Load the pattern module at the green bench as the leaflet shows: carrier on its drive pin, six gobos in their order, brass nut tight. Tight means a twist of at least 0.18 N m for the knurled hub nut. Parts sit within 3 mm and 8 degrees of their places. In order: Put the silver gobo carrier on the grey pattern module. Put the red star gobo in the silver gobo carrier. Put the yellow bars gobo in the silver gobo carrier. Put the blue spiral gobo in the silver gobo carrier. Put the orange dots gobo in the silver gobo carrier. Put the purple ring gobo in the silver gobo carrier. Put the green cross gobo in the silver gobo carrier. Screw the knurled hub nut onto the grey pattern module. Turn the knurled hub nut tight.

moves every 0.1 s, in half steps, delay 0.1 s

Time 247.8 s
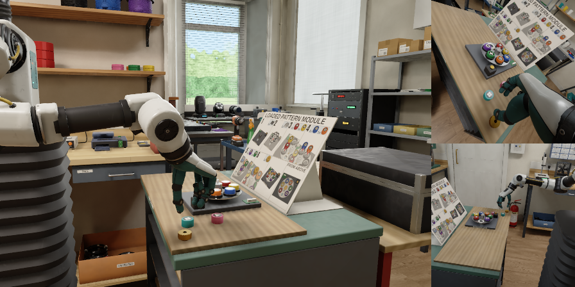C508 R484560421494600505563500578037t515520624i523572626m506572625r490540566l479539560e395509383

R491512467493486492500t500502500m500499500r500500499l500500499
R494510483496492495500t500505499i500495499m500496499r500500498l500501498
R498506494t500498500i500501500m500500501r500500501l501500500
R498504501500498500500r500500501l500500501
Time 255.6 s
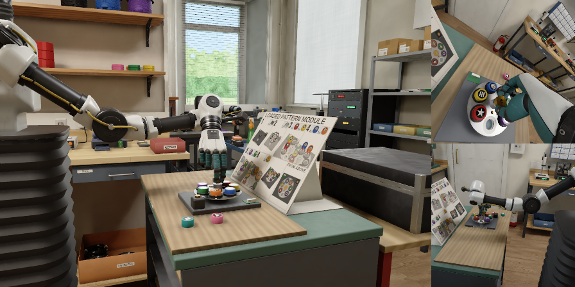C508 R500556474500600499509499400021t515527625i524563625m507564625r490543556l478542550e419519479

R494496500502412499500t500497500i500504500m500504500
R496496501500388500500t499496500i500505500m500506500
R498498501500378500500
R501498502500376500500t500499500
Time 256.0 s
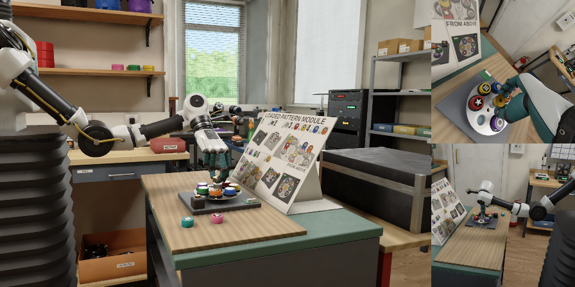C508 R499556474499600500563500422030t515523625i524568626m507569626r490543556l478542550e410529476

R500498500500378500500i500502500r500499502l500499502
R498496501499378498500r500499504l500499503
R496496501501378497500r500497505l501498506
R497496503502378499500r500499506l501499503
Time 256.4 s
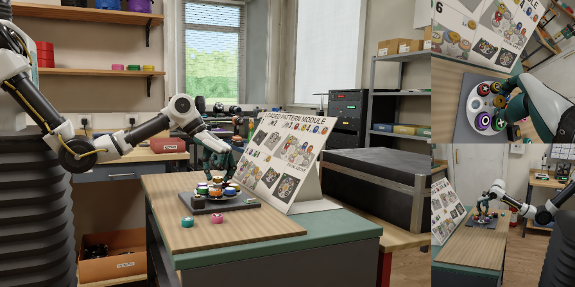C508 R500556473500600499600500494032t515523625i524570626m506570626r490542559l478541553e403538464

R497496503503378501500t500501500l500500502
R497496503501376502500i499500500r500500504l500500502
R496496501501376502500
R499494503503378501500t500507500i500494500m500494500r500500502l501499503
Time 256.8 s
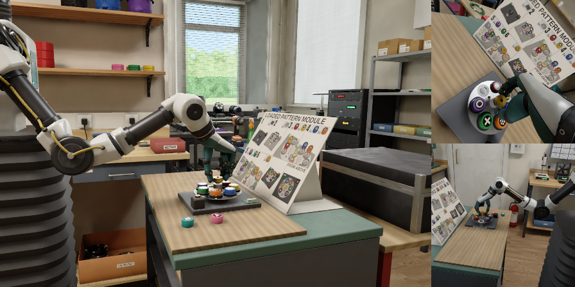C508 R499556474500600498571501571031t515524625i524570626m506570626r490540565l478540557e409536446

R498494501503382501500
R496494501503390501500t500506500i500494500m500494500
R496494501503408501500t500500499i500498499l500500501
R496494501503444501500t500506498i499495498m500497498
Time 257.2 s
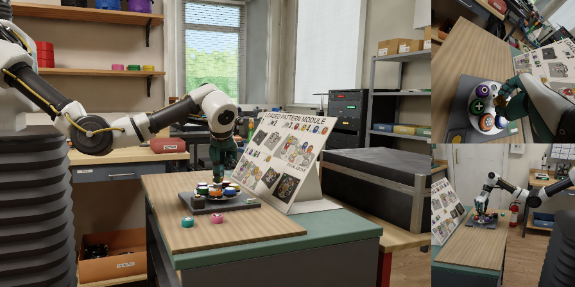C508 R500556474500600499500501600023t516528625i524566626m506565626r490541566l479539559e423523443

R496496501500510500500t500512496i499494498m500495497r500500497l500500498
R496496499499564498500t500518495i499492498m500494497
R496496499499598498500r500500497l501500497
R496496501500614500500t503515496r500500497l501501497
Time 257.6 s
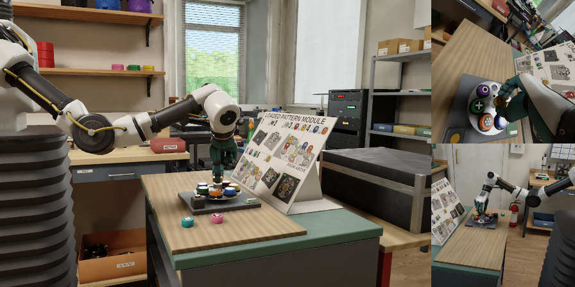C508 R500556474500600499512501599020t514529624i524565625m507565625r490541563l479539557e424522443

R497496503500622500500m499493498
R499496503499622498500r500500497l500500498
R499496503499624498500r500500497l500500498
R499496503499624498500
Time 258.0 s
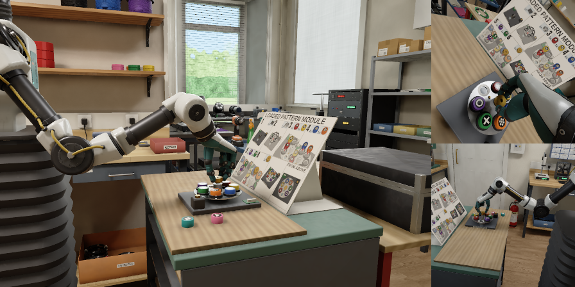C508 R499556474500600500581500559020t514529624i525565625m506564625r490540560l479540554e410536445

R498496501497622499500t503515496r500501497l500501498
R498496501498622501500
R498496501498624501500
R498496501498622501500i498491498r499501499l500501499
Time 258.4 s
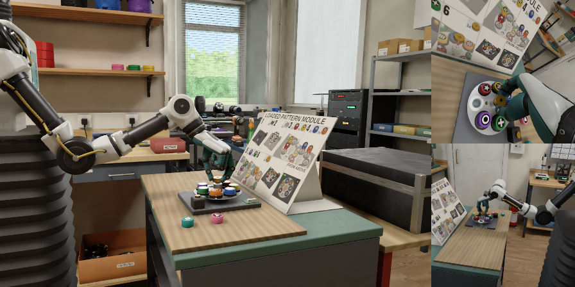C508 R499556474500600501598501479020t515529624i525565625m506564625r491541557l479541552e403539463

R499496503496624501500
R498496501496622501500
R498496501497616499500
R498496501497610499500
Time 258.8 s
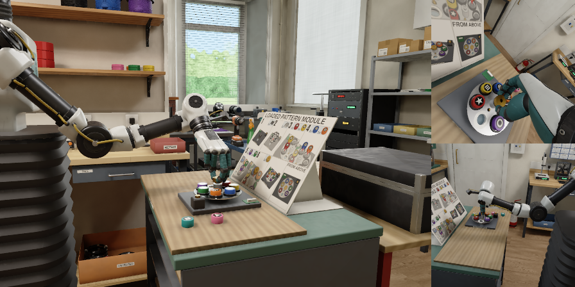C508 R499556474500600500550500413020t515529625i525564626m506563625r490542556l478542551e410530475

R498496501500582500500t502509498i499495499m500497499
R497494499500522500500t501502500i500499500m500499500
R497496499500460500500t501498500i500502500m500502500
R498496501501414502500t501497500i500504500m500504500
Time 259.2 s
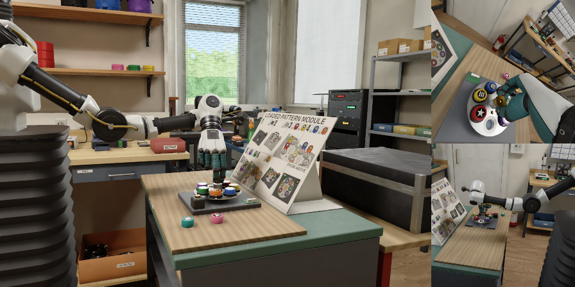C508 R500556474500600500514499401022t514527625i525564626m506563625r490542556l478542551e419518479

R496496501501390502500t500496500i500506500m500506500r500499501l500499501
R496498501500378500500t500497499r500500503l500499504
R496498501499376498500i499502500m501503500r500499504l500499503
R498496501500378500500t500500499m501501500r500499507l501498503
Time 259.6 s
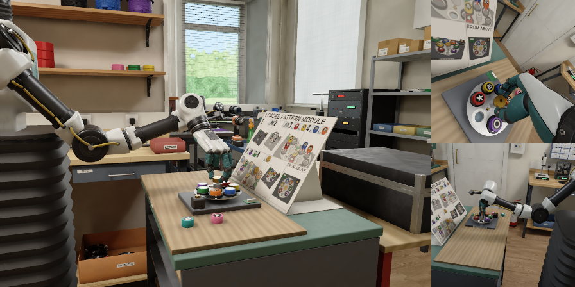C508 R499556474500600500578500437032t515523624i525570626m506570625r490541559l478541554e407532474

R498496501500378500500t500501500l501498503
R498496501500378500500r500500504l501499503
R497498503500376500500r500500502
R497496503502376499500l500500502
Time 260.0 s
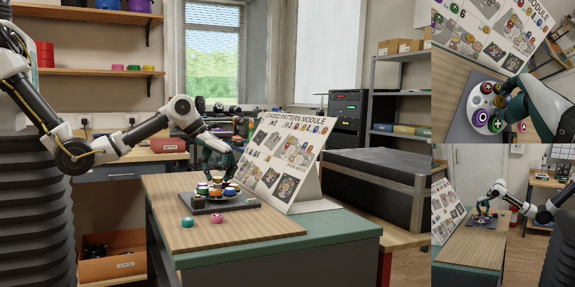C508 R500556474500600499599500515031t515524624i524570626m506570625r490540565l479539557e403539460

R497498503503376501500r500500501
R498496501501378502500
R498496501501378502500
R496496501501380502500
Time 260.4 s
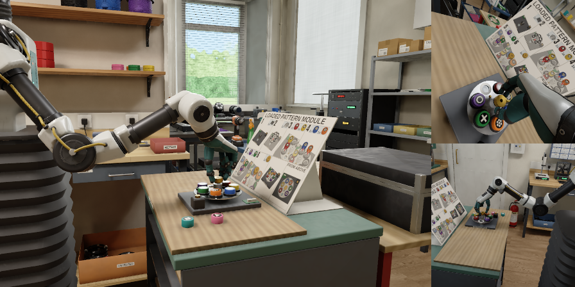C508 R500556474501600498555501583031t515524624i524570626m506570625r490540566l478539559e412534443

R497494503503386503500t500504500i500493499m500495500
R496494501503408503500
R496494501503432501500t500504500i500494500m500495500
R494496502500464500500t500501500i500501500m500495500
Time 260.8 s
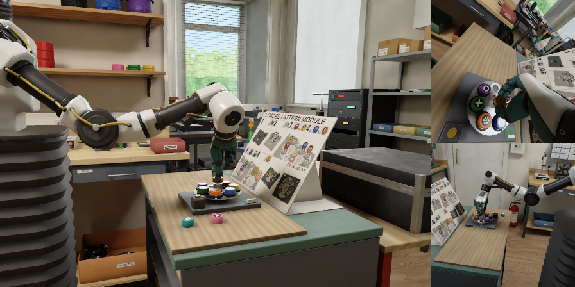C508 R500556474500600500488500599024t515527624i524566625m506566625r490540566l478539559e427519445

R496494499t500499500m500495500
R496496499t500505499i500497499m500499499
Rt500511498i499494499m500497498r500500497l501501498
Rt501512497i499493499m500495497l501501497
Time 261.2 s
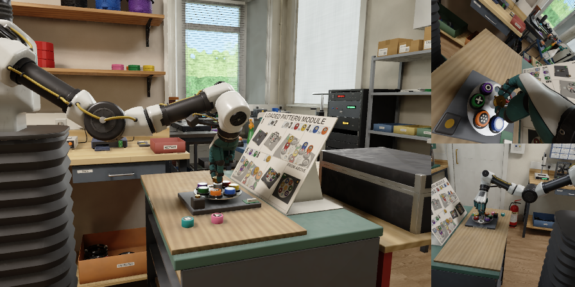C508 R500556474500600500478500598023t515527624i524565625m506565626r490540566l478539559e430515448

R496496501500528500500t501509498r500500497
R496496501500564500500r500500497l501501498
R496496499499592498500r500500497l501501498
R496498499499608498500t502511497i499494498m499494498l500500498
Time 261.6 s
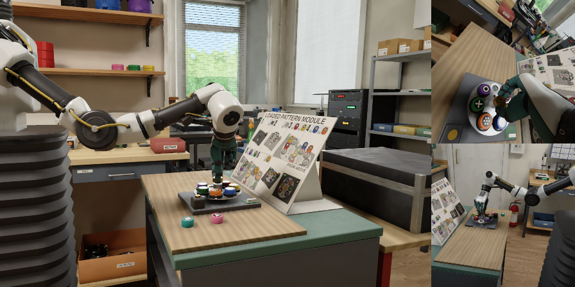C508 R500556474500600500505500600021t515528624i524565626m507564625r490540562l479540555e426520445

R498498501500616500500t502512497i499493498r500500497l500500498
R499498503500622500500t503512497i499492498m500493498l500500498
R498496501499624498500r500501497l500501498
R498496501499624498500l500501498
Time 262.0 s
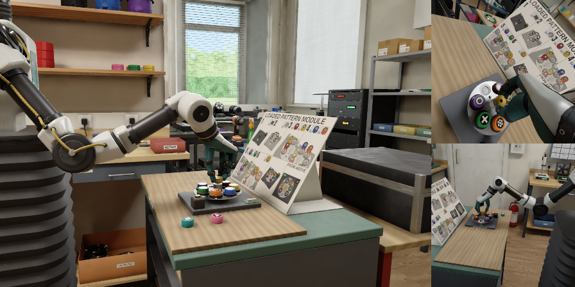C508 R500556474499600500574501567020t514529624i524564626m506564625r490540559l479540553e412534443

R498498501499622498500
R498498501498624501500r500501499l500501499
R498498501498622501500
R499498503496622501500
